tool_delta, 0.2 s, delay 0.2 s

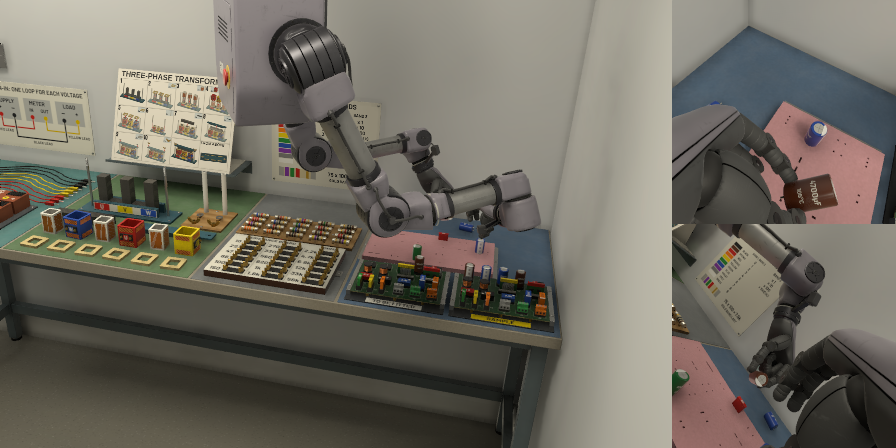R 381 686 1487, -1 85 52, -29 -50 81, 38, tips 15 20 124, 23 74 125, 5 74 125, -11 40 66, -27 37 60. L 326 744 1684, -2 73 -69, -80 -42 -43, 9, tips 15 -31 124, 22 -65 125, 5 -45 62, -12 -42 56, -28 -40 50. Base. Camera 844, 1 42 91, 100 -3 0

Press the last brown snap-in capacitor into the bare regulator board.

R495541510484495497501t500500500i500500500m500500500r500500499l500500499 L555516519478508524491t502489497i499510497m500500500r500500500l500501501 B500500500
